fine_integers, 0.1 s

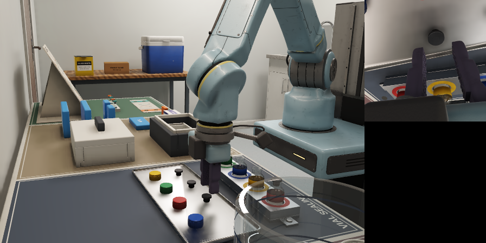R 517 315 41, 0 -1 -100, 0 -100 1, 28. Camera 778 871 308, -33 -91 -23, -94 34 1
51680,31487,4118,31337,-9,-25,2824

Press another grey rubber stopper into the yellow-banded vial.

51776,31452,3718,31332,-23,-16,2824
